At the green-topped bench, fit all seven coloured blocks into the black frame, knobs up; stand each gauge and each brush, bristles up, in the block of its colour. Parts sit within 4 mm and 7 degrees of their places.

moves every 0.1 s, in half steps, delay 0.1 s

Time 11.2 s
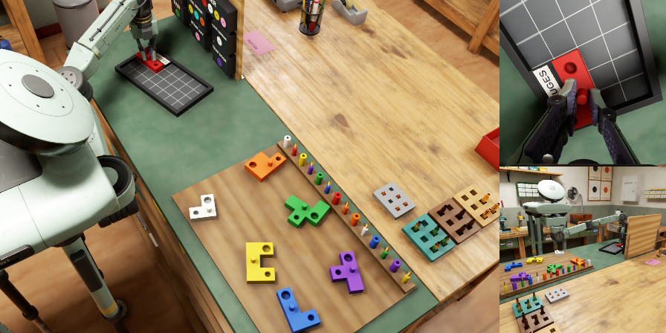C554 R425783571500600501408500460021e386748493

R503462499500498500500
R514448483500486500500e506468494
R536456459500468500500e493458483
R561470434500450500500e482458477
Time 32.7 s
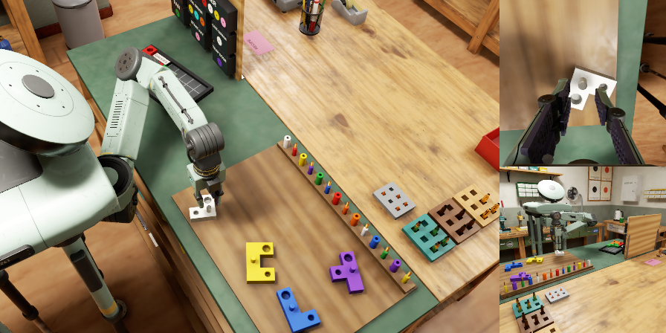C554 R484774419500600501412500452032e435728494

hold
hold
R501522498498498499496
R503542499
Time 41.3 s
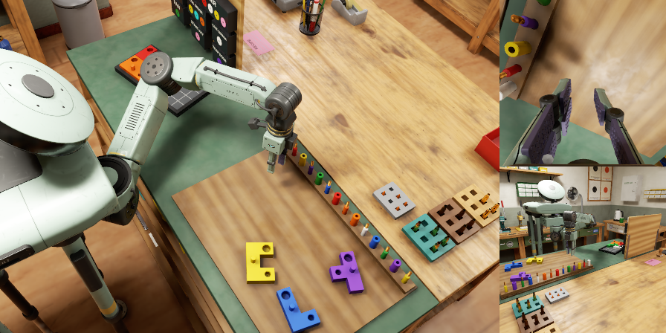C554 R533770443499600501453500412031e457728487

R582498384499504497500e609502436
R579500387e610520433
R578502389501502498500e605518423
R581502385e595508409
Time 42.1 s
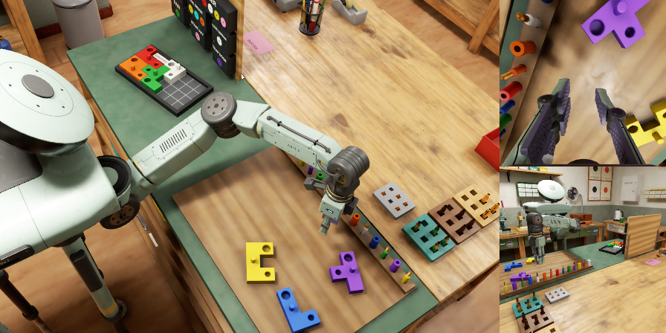C554 R566770395499600500449499414032e498731449

R572510401501502498500e550516378
R557516422501502498500e535518400
R536524453
R519522481
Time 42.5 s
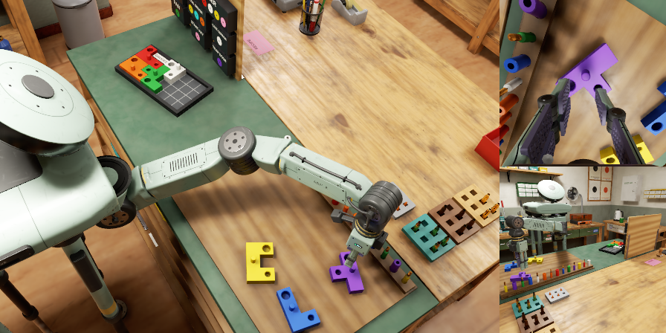C554 R577773378499600500448500414032e506735427

R509514497
hold
hold
hold
hold
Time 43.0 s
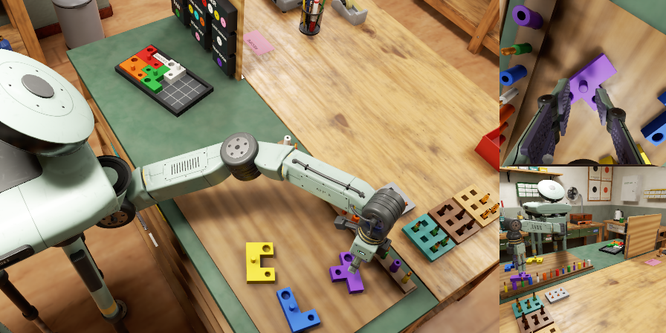C554 R579775377500600500448500414032e506736427

R500522500500502500495
R498542499
R500548500500502500500
R500534500500502500480
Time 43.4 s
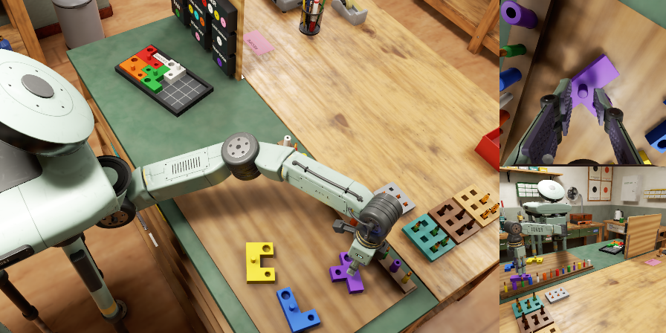C554 R579781377500600500447500415027e507739429

R500518500
hold
hold
hold
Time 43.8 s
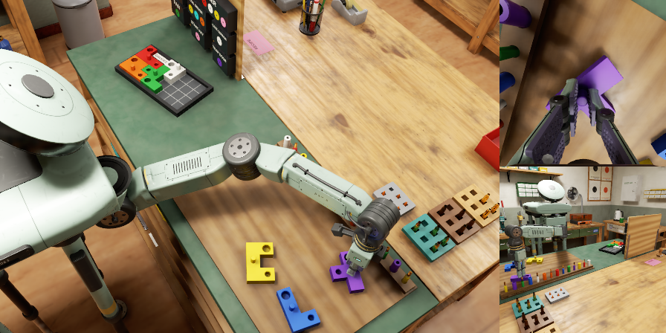C554 R579783377500600500447500415012e507740430

hold
R497498501
R491482510500498500500e492484512
R479466525498496499500e486476531
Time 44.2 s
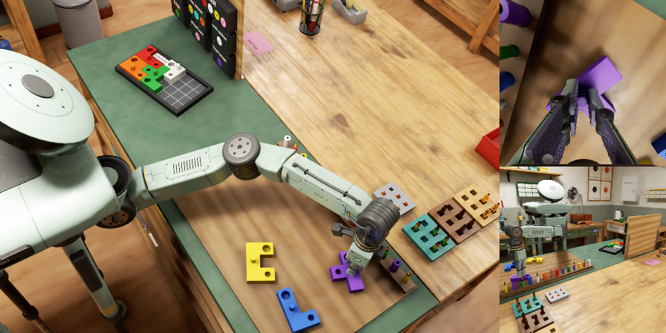C554 R577781378500600500447500415012e507739431

R454464559498492499500e472472575
R431474589500490500500e451474612
R417484608499488502500e435476628
R412490608499486504500e427482621
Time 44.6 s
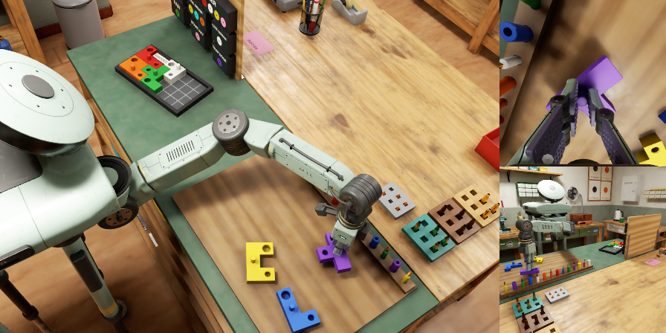C554 R565777394501600500453500412012e497733451

R409496611499486502500e418486616
R409496613501486503500e410492610
R409496613501486503500e403496599
R412496610499486504500e398498587
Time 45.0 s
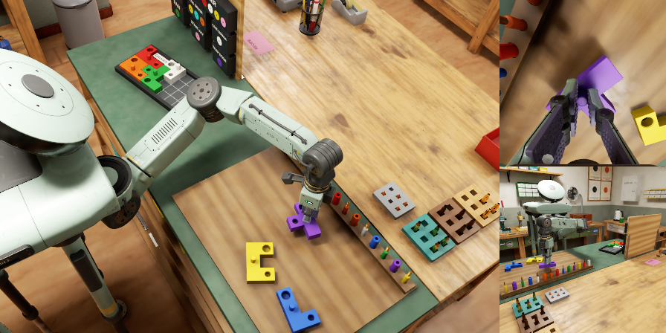C554 R544776419501600500463500407012e478731475

R411498612499486502500e392502581
R409496611499486502500e388506573
R409496611501486503500e385510564
R411496612501486503500e382514552
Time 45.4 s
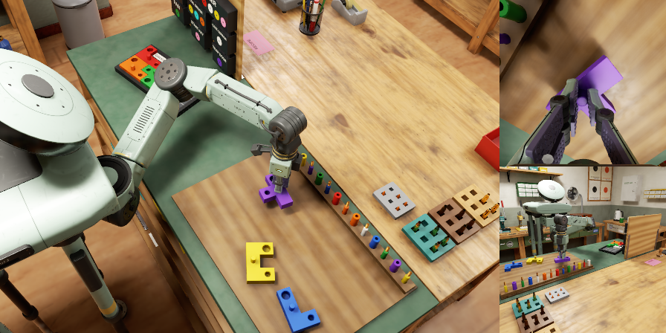C554 R528775439501600500472500404012e455732490

R411498612499486502500e378518545
R409496613499486502500e377522536
R409496613501486503500e380524526
R410496616501486503500e383526517
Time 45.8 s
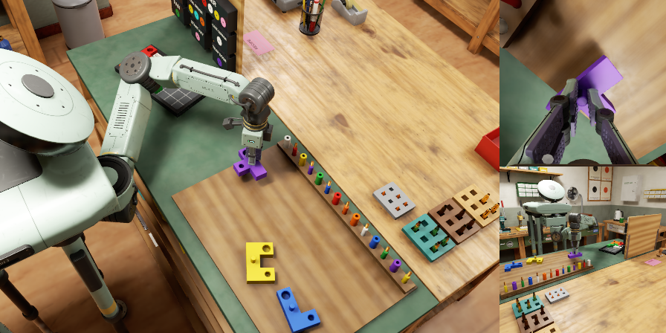C554 R507774465501600500482500402012e429737498

R410498616499486502500e374502499
R411496612499488502500e376492487
R409496611502486501500e390502483
R411496612502486501500e398502477
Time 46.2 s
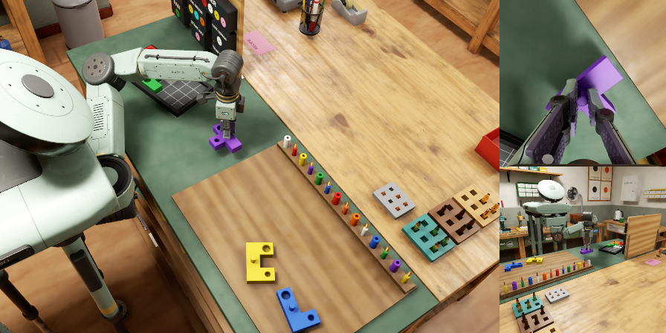C554 R491774485500600500491500400012e404738496

R412498610500486500500e407488468
R409496613500486500500e419496470
R409496611502486501500e436510477
R414498611501488503500e447498474
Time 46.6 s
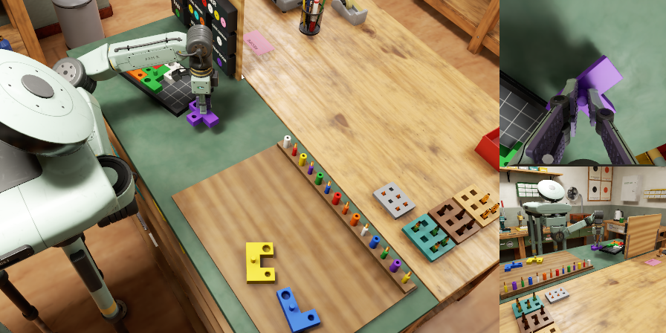C554 R470773511501600499502499400012e387739491

R414498611501486503500e455484471
R412496610502486501500e465492478
R417502606502488501500e475506488
R429510590502490501500e484514497
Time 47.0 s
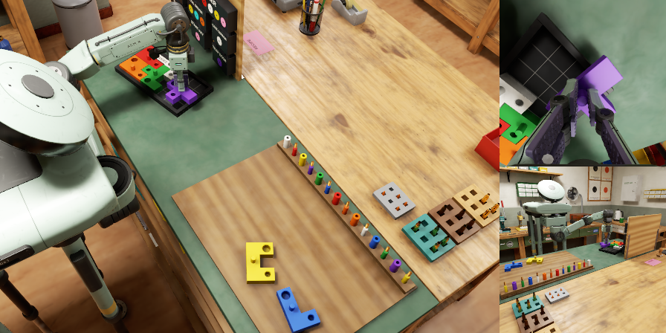C554 R452773533500600499511499401012e380738486

R450520564502492501500e489516501
R473524538e495514503
R490518518502498501500
hold
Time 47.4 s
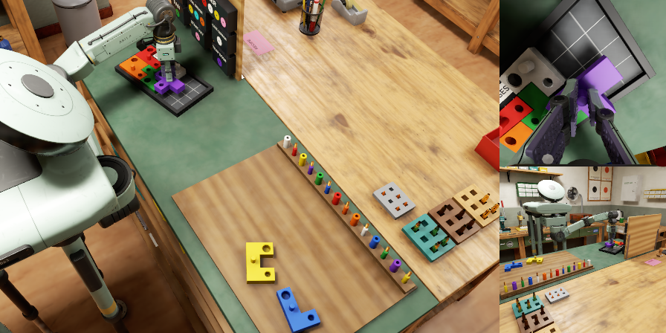C554 R446777540500600500514500401012e378740487

hold
hold
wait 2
R503500499500502500500
R503502497500506500500
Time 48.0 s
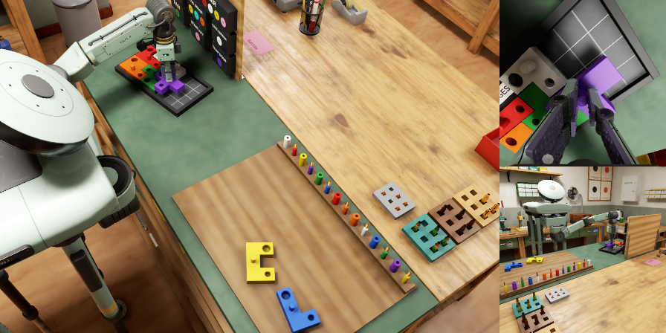C554 R447777540500600500514500401012e378740487

R503506499
R500510500
R500512500
R500512500
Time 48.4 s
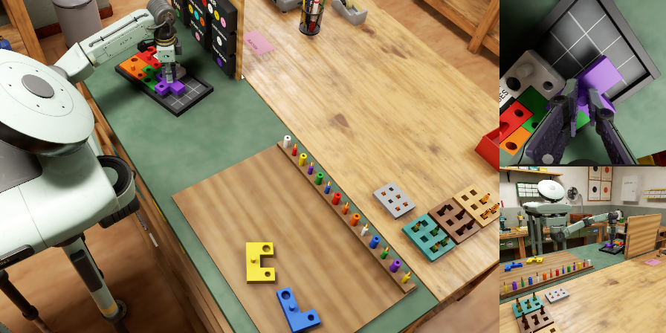C554 R447779540500600500511500401012e378742487

R500512500
R498512499
R498510499
R500510500
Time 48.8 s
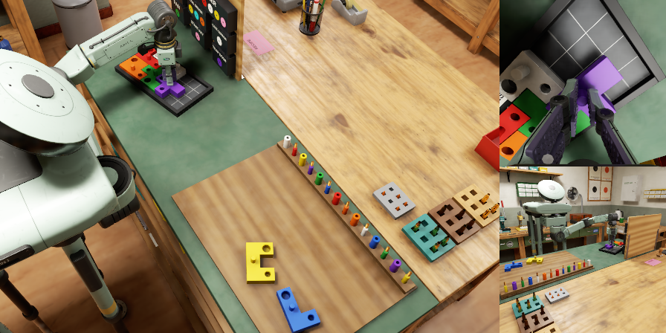C554 R447781540500600500512500401012e377743487

R500512500
R500512500
hold
hold
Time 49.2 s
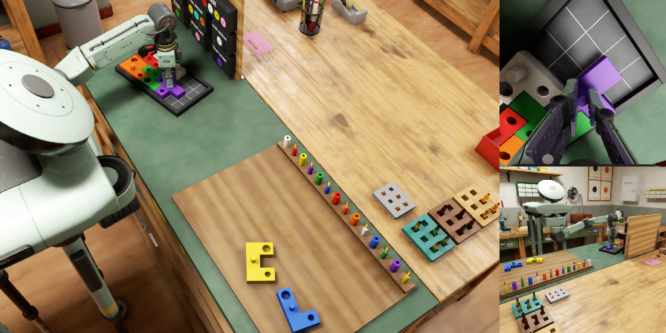C554 R447783540500600500512500401012e377744487

hold
R500500500500500500510
R500500500500500500509
hold
hold
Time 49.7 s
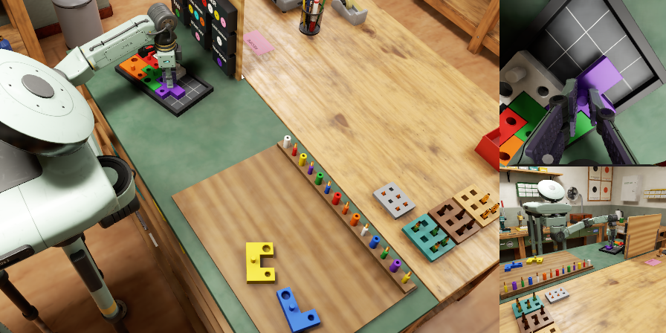C554 R447783540500600500512500401019e377744487

R499488502
R497462501e508476496
R502442492e510466495
R512442475500498500500e509466492
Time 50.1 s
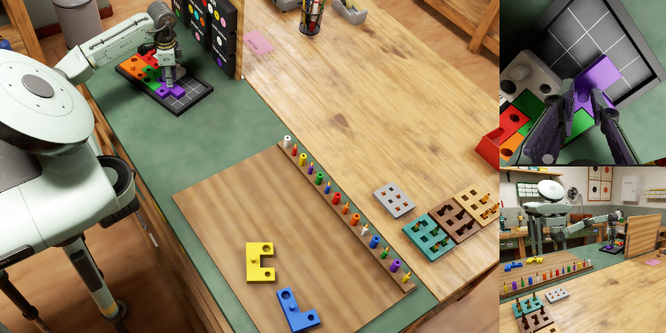C554 R447777540500600500512500401021e378740486

R525458449500496500500e503472490
R543472413500492500500e496474486
R553484387500490500500e495478488
R562492375500490500500e501476490
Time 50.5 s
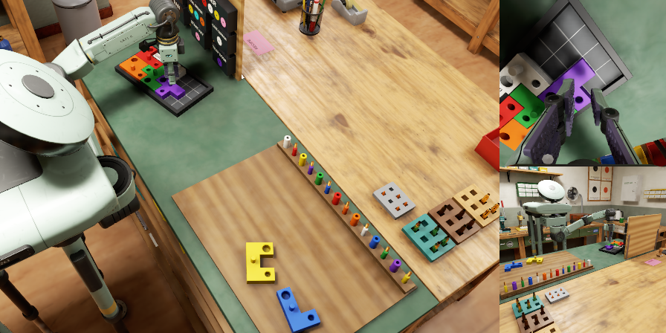C554 R453770527500600500516500401021e377735484

R563498371498488499503e509474492
R563500369496488499500e518484504
R563500371498488499500e530498518
R562502373498490499500e543500524
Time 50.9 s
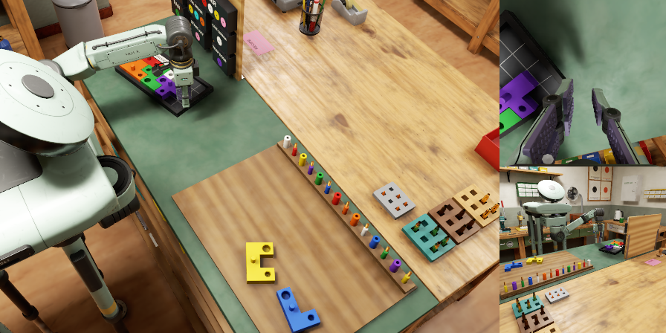C554 R466770501500600501523501403024e381731484

R563502371498490499500e557502531
R562500373496488499500e569494529
R562500373496488499503e582494531
R563500371498488499500e591476519
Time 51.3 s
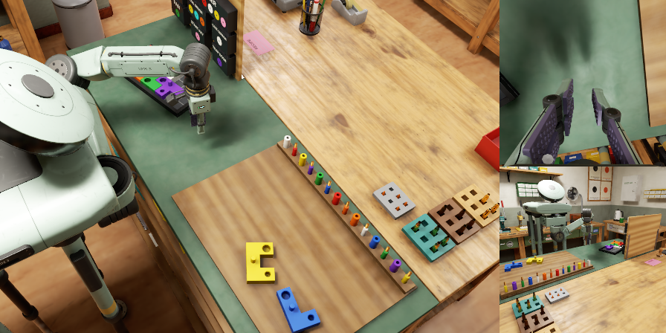C554 R478770475500600501531501405024e394730490

R563500369498488499503e610484523
R563500369498488499500e627496524
R565500370496490499500e643504519
R564502374498490499500e652504505
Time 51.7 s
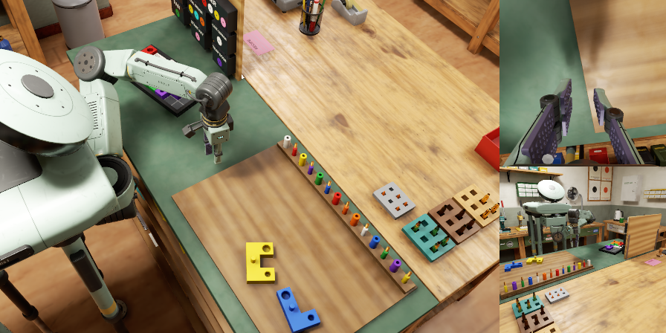C554 R491770448499600501539501408028e419727494

R563500371498488499503e655502489
R563500371499488497500e658504473
R565500372499488497500e655504458
R565500372498490499500e655510443
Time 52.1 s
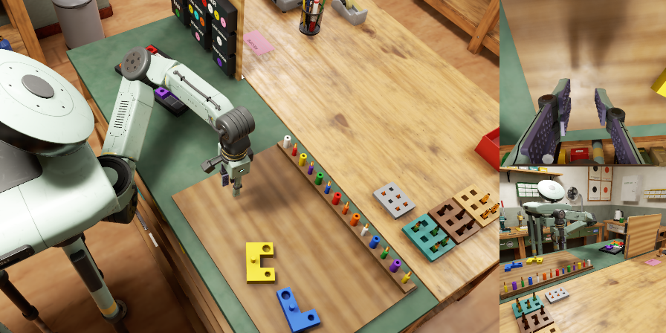C554 R505770419500600501547501412031e451727489

R565500370498490499500e647512428
R563500369498488499500e635510415
R563500369499488497500e616498403
R563500369499488497500e610508395
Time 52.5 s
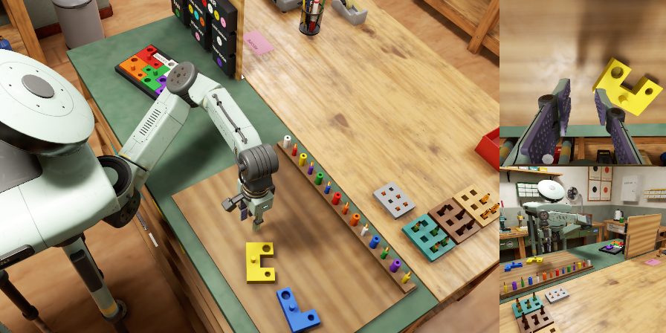C554 R518770393499600501554501416031e479728471

R565500372499488497500e597508390
R564504374499488497500e579502385
R562504373499490497500e562494381
R558508380499490497500e550498386
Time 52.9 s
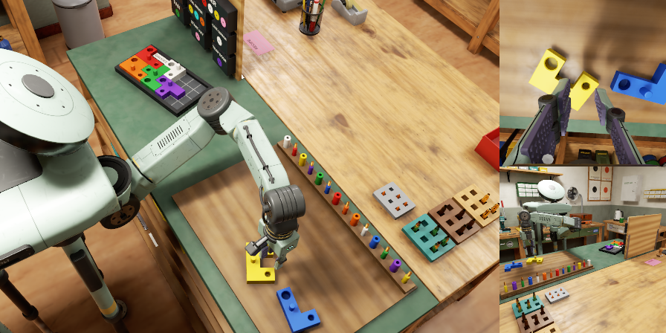C554 R531770366499600501561501421031e497728447

R548514404499492497500e537504407
R536524434499494497500e527512437
R520526464e514512471
R510516489
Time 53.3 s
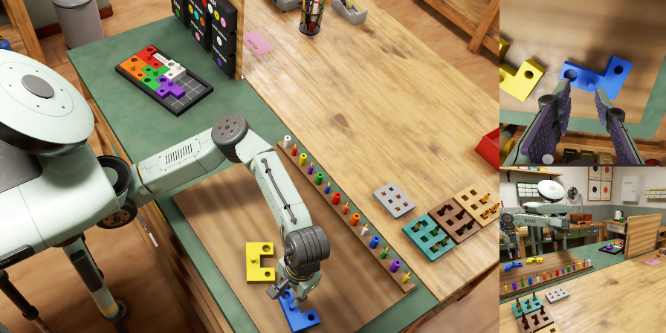C554 R538774352499600501564501423031e502729433

hold
hold
R500500500
R500508500498500499496
R500530500
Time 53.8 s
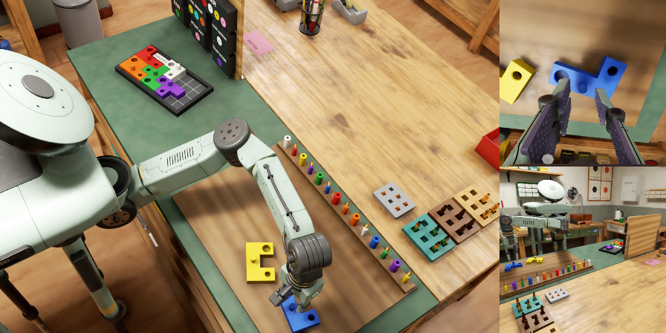C554 R538774352500600500564500423031e503730433

R500544500
R500544500
R500530500500500500481
hold
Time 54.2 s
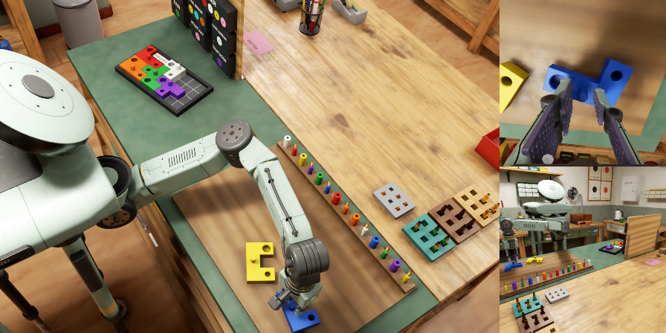C554 R538782352500600500564500423026e504734435

R500504500
hold
hold
hold
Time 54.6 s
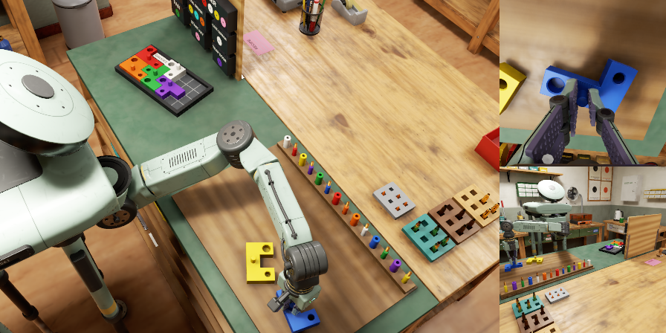C554 R538783352500600500564500423012e504734435

R499490504500500500496
R496464511500504500500e490480505
R487444534500514500500e481472525
R472442575500530500500e471480562
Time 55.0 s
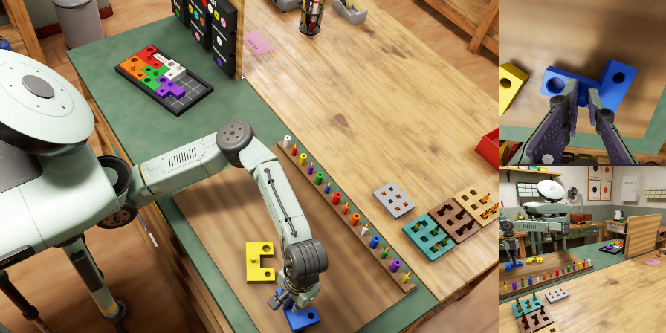C554 R538779353500600499563499422012e502731437

R460456611502542501500e459494600
R454474630501550503500e450512616
R450486635501552503500e443524618
R448492641501554503500e436536618
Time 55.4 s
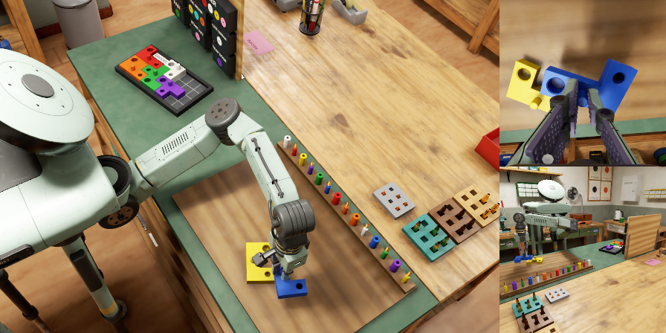C554 R529771375501600499537499407012e492732459

R448494641502554501500e421526613
R449494639502554501500e407516604
R448494641501556503500e389504596
R449494637501554503500e376496584
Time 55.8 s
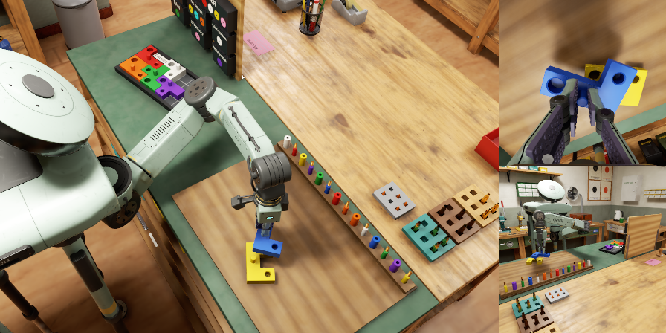C554 R517769408501600499494499400012e473737482

R449496637502554501500e367494573
R447494636502554501500e365500561
R449494637501554503500e359492545
R449494639501554503500e357492532
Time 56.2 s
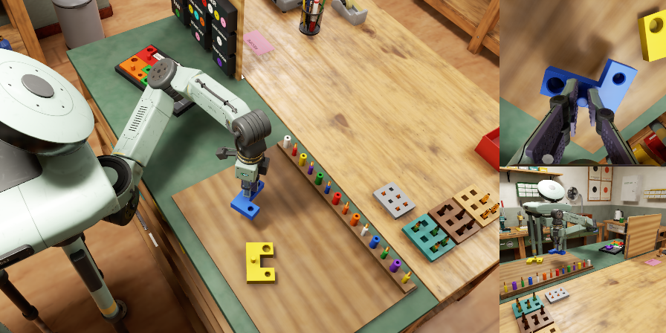C554 R508768432501600499461500408012e444736495

R449494637502552501500e367498520
R449494639502554501500e369496508
R448494641502554501500e377492496
R448494641502554501500e388492489
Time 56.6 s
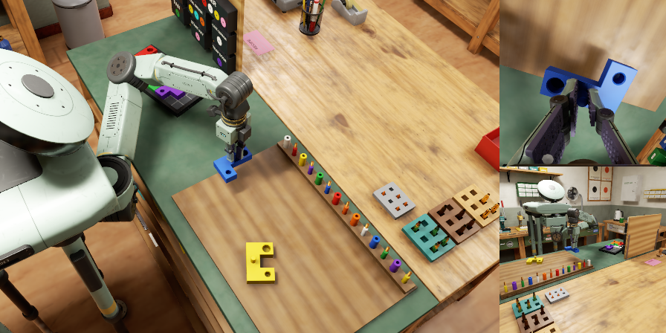C554 R498767460500600499430500429012e417736497

R449494639502554501500e404492484
R451494640502554501500e423498485
R451494640502554501500e437500486
R451494640502554501500e451494484
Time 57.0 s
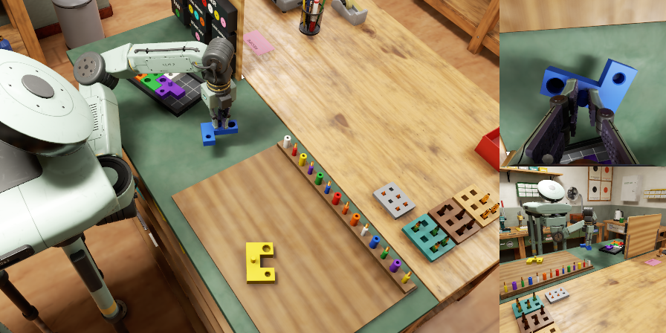C554 R486766493500600499406500465012e401735495

R449494637502554501500e464498488
R451494640502554501500e478496491
R451496640502552501500e489498494
R451500638503552499500e501506503
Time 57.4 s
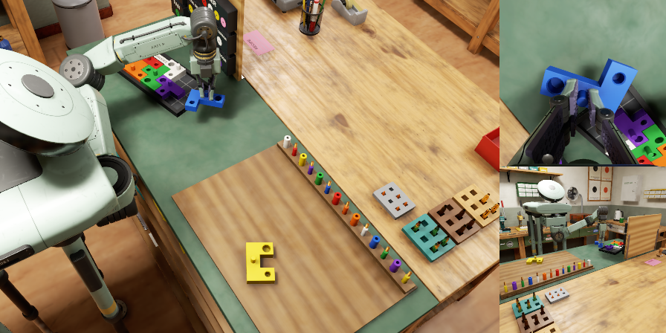C554 R475765521500600499400500502012e395735493

R452512634503552499500e509520511
R457536619502546501500e511512510
R468554593502536501500e506512506
R483556551504520501500e496518505
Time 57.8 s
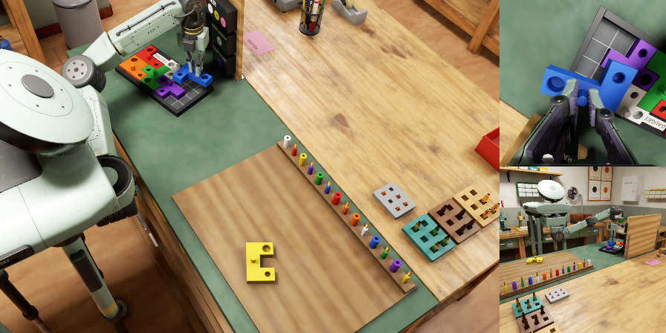C554 R467769543500600498405500531012e397738494

R494548523e494524506
R500528506502502501500e495512503
hold
hold
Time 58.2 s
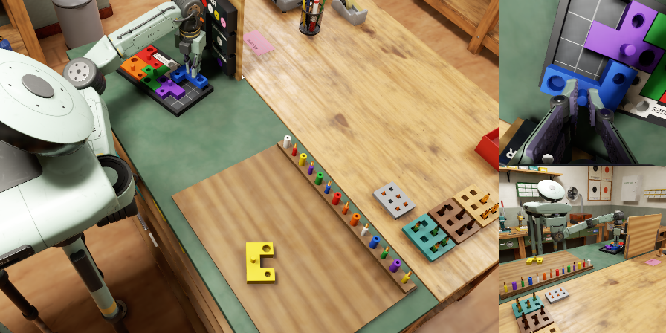C554 R465777547500600500407500537012e396741495

R502500501
hold
hold
hold
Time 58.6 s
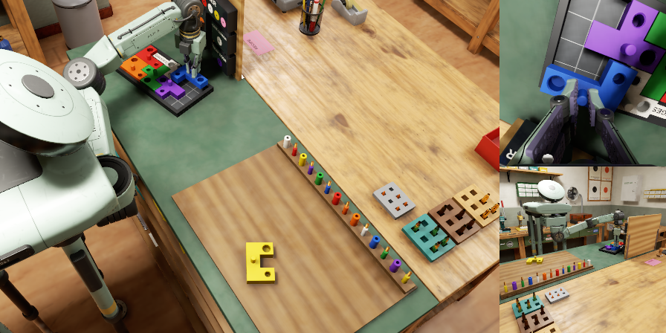C554 R465777547500600500407500537012e396741495

R502500501
hold
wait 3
R500502500500496500500
R498504499500494500500
